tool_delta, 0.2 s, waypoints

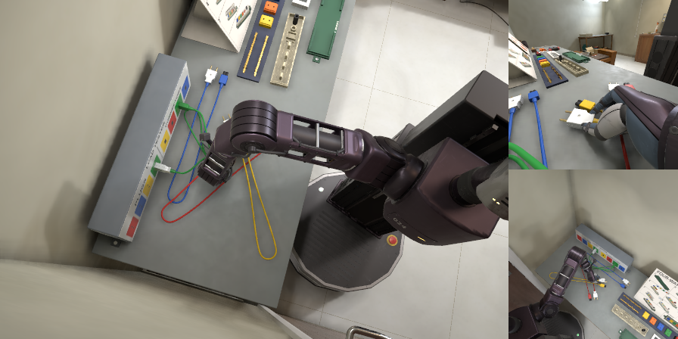R 5 1077 421, -23 73 64, 94 0 34, 3, tips 12 30 104, 13 54 105, 6 36 58, -9 34 52, -18 34 47. Base. Camera 1915, 6 96 27, 100 -6 0

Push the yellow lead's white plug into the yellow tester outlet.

R516492484508496498497t505534480i507465480m500500498r500500499l500500498 B500500500
